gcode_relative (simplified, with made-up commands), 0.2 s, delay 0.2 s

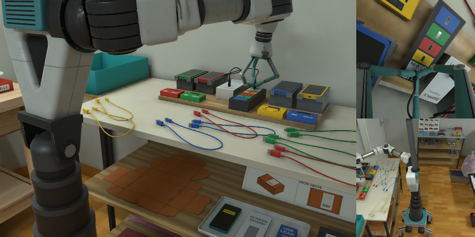R 752 -243 50, 5 11 -99, -1 99 11, 5, tips 0 -7 164, 5 5 165, -10 7 167. Base. Camera -412 -649 403, 78 51 -36, 55 -84 0

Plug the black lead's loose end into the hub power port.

G91 G1 X0.6 Y0.0 Z-2.6 A1.3 B-2.2 C0.0 S6.1
M100 (index) -1.5 -1.1 -1.5
M100 (middle) 1.7 -0.7 -1.5
